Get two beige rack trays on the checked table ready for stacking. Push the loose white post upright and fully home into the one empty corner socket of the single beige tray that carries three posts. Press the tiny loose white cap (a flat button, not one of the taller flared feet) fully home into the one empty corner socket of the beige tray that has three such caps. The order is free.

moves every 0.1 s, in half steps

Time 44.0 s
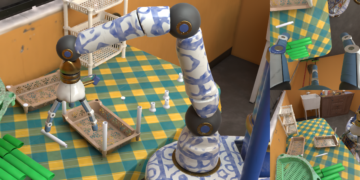C534 R463719529500600500512500401142t500418647i571541647m429541647e540631528

hold
R494510512500506500500t500506500i495497500m505497500
R483526529500512500500t500512500i490494500m510494500
R470544550500520500500t500511500i490494500m510494500
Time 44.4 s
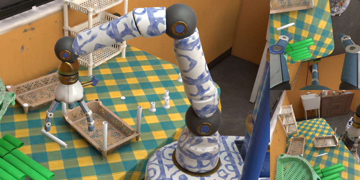C534 R460723534500600500506500400130t500427647i563536647m437536647e538632529

R460556565500528500500t500509499i491495499m509495499
R458564571500530500500t500506500i491495500m509495500
R456566574500532500500t500505500i490495500m510495500
R458564575501532503500t500506500i490494500m510494500
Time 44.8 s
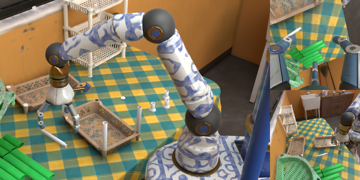C534 R451736549501600499483500401108t500435647i552530647m448530647e524638533

R458566575501532503500t500507500i490494500m510494500
R458566575502532501500t500508500i490494500m510494500
R456566574500532500500t500508500i490494500m510494500
R456564574501530503500t500508500i490494500m510494500
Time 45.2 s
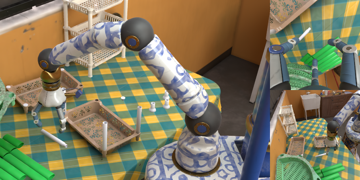C534 R441750564501600499461500408083t500445647i540523647m460523647e510648539

R457566577501532503500t500508500i490494500m510494500
R459564571501530503500t500508500i489494500m511494500
R463562564502526501500t500510500i495497500m505497500
R472554551502520501500t500512500i495497500m505497500
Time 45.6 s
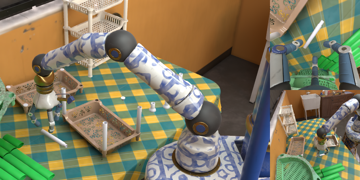C534 R433764579501600500443501418060t500456647i531518647m469518647e499662547

R483546534501514503500t500512500
R491530518t500501499i497498499m503498499
R497512505t500508498i487492496m513492496
R500502500500500500500t500503500i499500500m501500500
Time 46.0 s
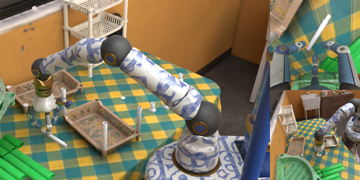C534 R431769582500600500440500420043t500465646i523513645m477513645e496669550

hold
Rt500502500i501501500m499501500
Rt500502500i503502500m497502500
R502512501t500501500i502501500m498501500
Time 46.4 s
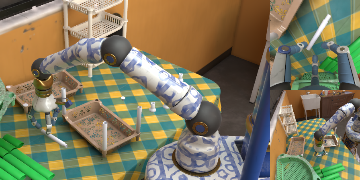C534 R431769582500600500440500420044t500468646i525515646m475515646e496669550

R502534505
R504546506
R503546504
R502530501
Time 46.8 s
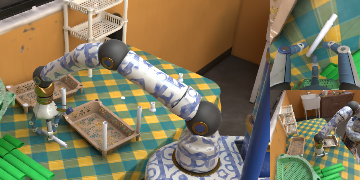C534 R432777583500600500440500420048t500468646i527516646m473516646e494673551

R500514500
hold
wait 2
Rt500504500i497498500m503498500
hold
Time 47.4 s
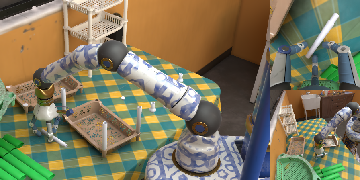C534 R432779583500600500440500420047t500468646i527516646m473516646e493674552

Rt500504500i497498500m503498500
Rt500504500i497498500m503498500
Rt500504500i497498500m503498500
Rt500504500i497498500m503498500
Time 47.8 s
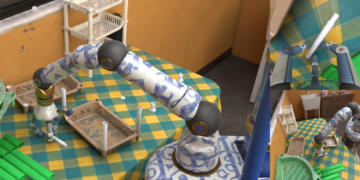C534 R432779583500600500440500420037t500474646i523513646m477513646e493674552

Rt500504500i497498500m503498500
Rt500504500i497498500m503498500
Rt500504500i497498500m503498500
Rt500504500i497498500m503498500
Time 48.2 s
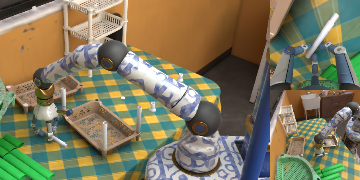C534 R432779583500600500440500420029t500478646i520512646m480511646e493674552

Rt500504500i497498500m503498500
Rt500504500i496498500m504498500
Rt500501500i499500500m501500500
Rt500511494i486492492m514492492
Rt500522487i474484482m526484482
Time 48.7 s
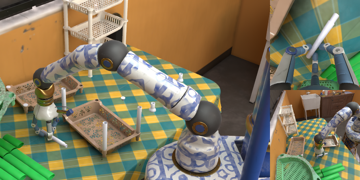C534 R432779583500600500440500420020t500482646i515510646m485510646e493674552

Rt500528482i469481474m531481474
Rt500526484i476483480m524483480
Rt500526484i479482481m521482481
hold
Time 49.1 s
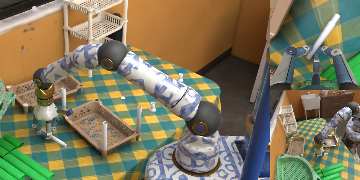C534 R432779583500600500440500420009t500485644i505510642m495509642e493674552

Rt500525485
hold
R503482499501500503500
R507456499499498506500
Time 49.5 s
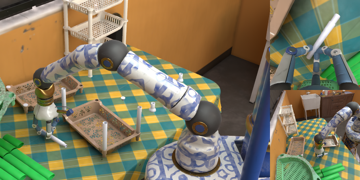C534 R432779583500600500440500420008t500485644i505509642m495509642e494673551

R519434498499492515500
R530428497498488526500
R539430497498484530500
R544436502499484533500e586420512
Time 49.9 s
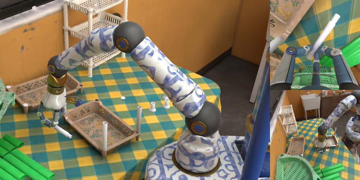C534 R437764583483598498447489416008t500485644i505509642m495509642e507655553

R544442506499484533500
R546446510499484533500
R546452514501484534500
R546458519503484533500
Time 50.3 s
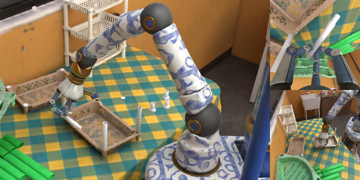C534 R446752585459591495462478410008t500485644i505509642m495509642e527643558

R546464525503484533500
R546468530503484533500
R545474534504486536500e613510577
R542478537506486537500e626532593
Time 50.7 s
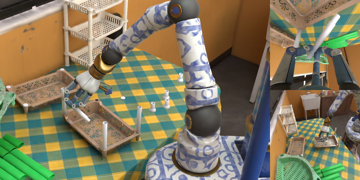C534 R455746590439579492478473406008t500485644i505509642m495509642e548641571

R538478544507486535500e636556598
R535480547506488537500e644582597
R533480550508490538500e643604590
R532482552510490538500e635620575
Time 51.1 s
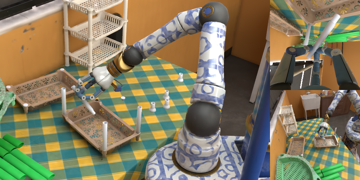C534 R462741600422562490493475403008t500485644i505509642m495509642e576656590

R530486556511490539500e622632559
R528490556510492538500e604640543
R525492557511494537500e590648530
R524494559511494537500e576654518
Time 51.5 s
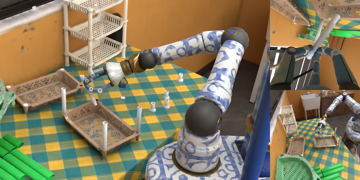C534 R468738611409539488505482402008t500485644i505509642m495509642e598683600

R526496560512494538500e563664507
R527500561512496538500e547668497
R526506556511498535500e528666485
R524508550511500532500e510664476
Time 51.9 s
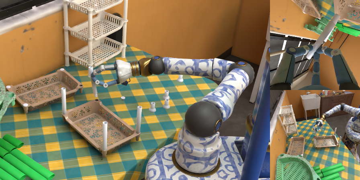C534 R473738624402515487512493401008t500485644i505510642m495509642e609718600

R521516542510500525500e495646470
R515526532508500520500e483622471
R510524521504500513500e481582479
Re493538487
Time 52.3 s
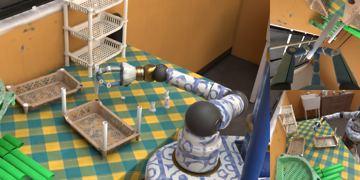C534 R476742631401501487513500401008t500485644i505509642m495509642e607743595

hold
hold
R500502500
R500512496
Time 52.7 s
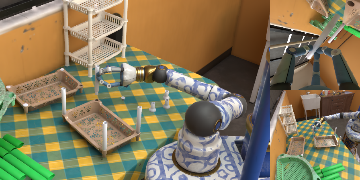C534 R476742631401500487513500401008t500485644i505510642m495509642e606745594

R502522492e499522488
R502524492e498528486
R501520494
R500512496
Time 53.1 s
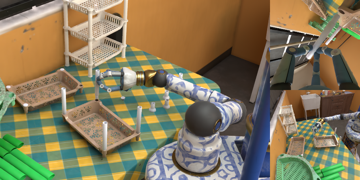C534 R477747629401500487513500401008t500485644i505510642m495509642e606749592

hold
hold
hold
R500502500
R500506500
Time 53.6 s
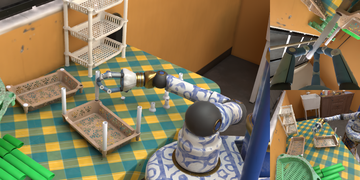C534 R477748629401500487513500401008t500485644i505510642m495509642e606750591

R498508499
R498508499
R500508500
R500506500
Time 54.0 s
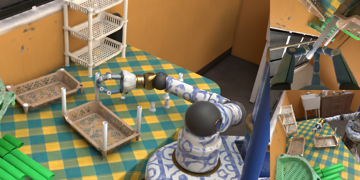C534 R477749629401500487513500401008t500485644i505510642m495509642e606751591

R500506500
R500506500501500498500
R500506500
R500504500499500497500
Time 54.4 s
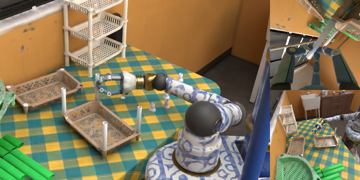C534 R477751629401501487513500401008t500485644i505510642m495509642e606751591

R500504500
hold
hold
hold
R498484499
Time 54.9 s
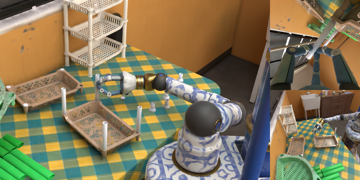C534 R477751629401502487513500401008t500485644i505510642m495509642e606751591

R499470497
R501476498
hold
R500498500
hold
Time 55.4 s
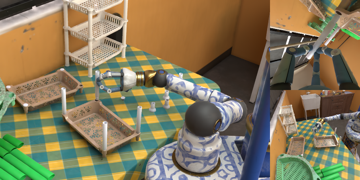C534 R477747629401502487513500401008t500485644i505510642m495509642e607748592

hold
R497504501
R497508501
R497510501
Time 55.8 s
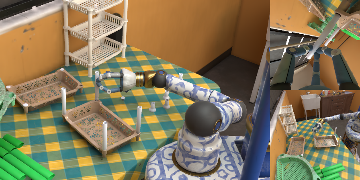C534 R476748629401502487513500401008t500485644i505510642m495509642e606748592

R498508499
R500508500
R500508500
R500510500
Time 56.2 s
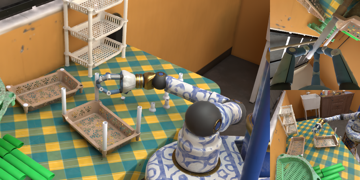C534 R476750629401502487513500401008t500485644i505510642m495509642e606750592

R500508500
R500506500
R500506500
R500506500
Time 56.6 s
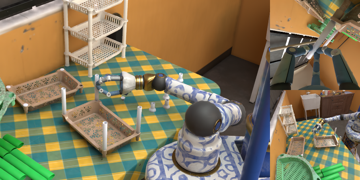C534 R476752629401502487513500401008t500485644i505510642m495509642e606751591

R500504500
hold
R500502500
R500502500
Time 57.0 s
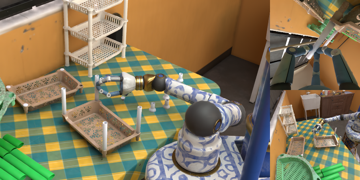C534 R476752629401502487513500401008t500485644i505510642m495509642e605751591

R498502499
R498502499
R500504500499500497500
R500500500500500500500
hold
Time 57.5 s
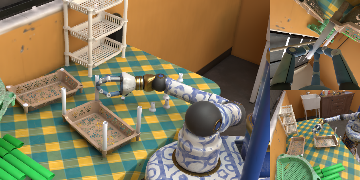C534 R476752629401502487513500401008t500485644i505510642m494509642e605751591

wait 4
R500498500i479484481m521483481
Rt500516491i487489489m513489489
Rt500498499i506500500m495499500
Rt500484502i519508504m481508504
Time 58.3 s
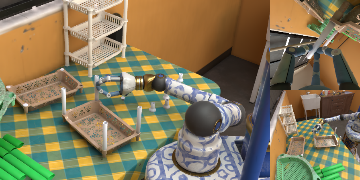C534 R476752629401502487513500401012t500483644i507510642m493510642e605751591

Rt500482502i521508505m480508505
Rt500484502i519506504m481506504
Rt500494501i510502502m490502502
Rt500500501i504500500m496500500
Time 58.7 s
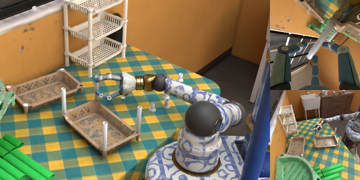C534 R476752629401502487513500401049t500466647i527516646m473516646e605751591

Rt500502500m499500500
hold
hold
hold
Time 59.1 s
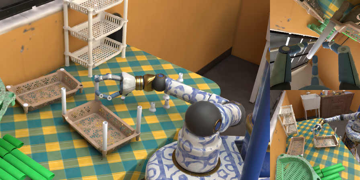C534 R476752629401502487513500401048t500468647i528516646m472516646e605751591

hold
hold
hold
hold
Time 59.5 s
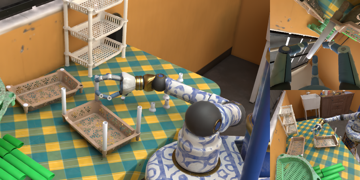C534 R476752629401502487513500401048t500468647i528516646m472516646e605751591

hold
hold
hold
hold
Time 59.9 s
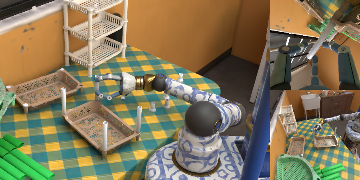C534 R476752629401502487513500401048t500468647i528516646m472516646e605751591

hold
hold
R524494501
R550490503500500496500
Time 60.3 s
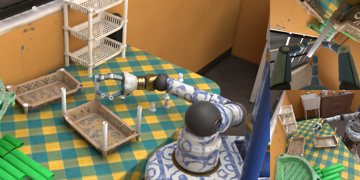C534 R480751629401502487513500401048t500468647i528516646m472516646e607751590

R564490510500500482500
R563498516501500467500
R546506519500500455500
R529514522498500450500
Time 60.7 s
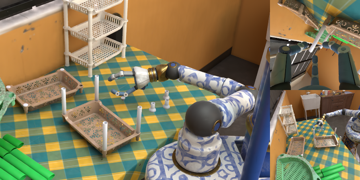C534 R491752633403522488512498401048t500468647i528516646m472516646e616733592

R515518523499500448500
R512518524500502446500
R509518522500502446500e455372531
R506518523502504447500e439380527
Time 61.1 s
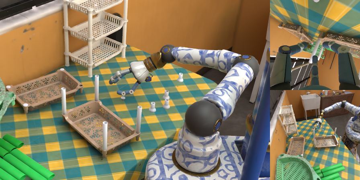C534 R495757638421561489509493401048t500468647i528516646m472516646e611705599

R506518523502504447500e428388522
R508518524503504445500e417398518
R508520524503504445500
R506520523503506445500
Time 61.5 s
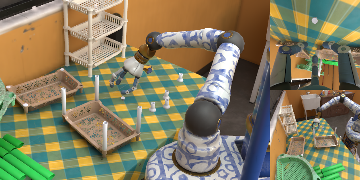C534 R497761643446584492504493400048t500468647i528516646m472516646e594685603

R506522523505506446500
R506522523504506448500
R507522521505504451500
R504522518505504455500
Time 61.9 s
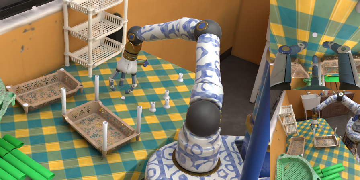C534 R500766649484599498497497400048t500468647i528516646m472516646e573676604

R504528513505504464500
R504530511504502475500
R502522505501502485500
R500510500501500494500
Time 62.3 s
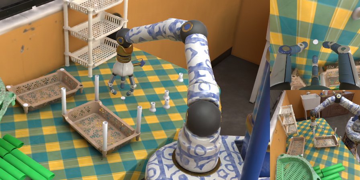C534 R501771651500600500495500400048t500468647i528516646m472516646e561677605

hold
hold
R504520500t500503500i499499500m502499500
R510538503t500505500i497498500m504498500
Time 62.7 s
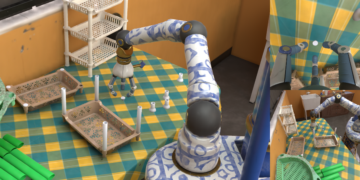C534 R502774651500600500495500400046t500470647i528516646m473516646e561678605

R508542502t500505500e506526510
R504532500i497498500m504498500
R502518501t500502500i497498500m503498500
R500506500t500503499i497498499m504498499
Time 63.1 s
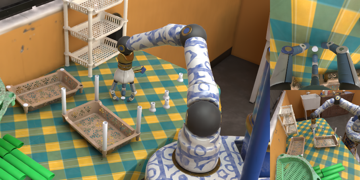C534 R503780652500600500495500400037t500474647i524514646m477513646e561682607

Rt500510496i489493495m511493495
Rt500501500i499500500m501499500
Rt500503499i495497499m505497498
R500498500t500499502i502501503m499501503
Rt500502501i499500502m501500502
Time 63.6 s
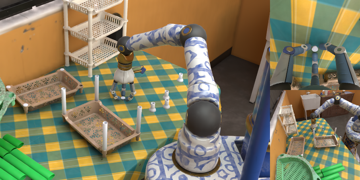C534 R502780652500600500496500400026t500479646i519511646m482510646e561682607

Ri499500502m501500502
Rt500503501i497498501m503498501
Rt500504500i496497500m504497500
Rt500504500i495497500m505497500
Rt500505500i495497500m505497500
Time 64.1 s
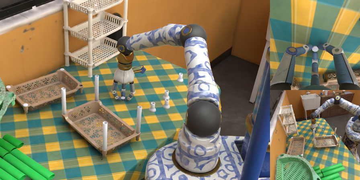C534 R502780652500600500496500400018t500483646i516509647m486508647e561682607

Ri495497500m505497500
Rt500502499i496498498m504498498
Rt500505497i492495495m508495495
Rt500508495i488493492m512493492
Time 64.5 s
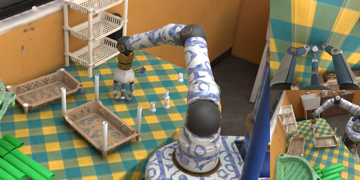C534 R502779652500600500496500400016t500484647i515508648m487507648e561682607

Rm511494493
Ri489494494m510495494
Ri490494495
hold
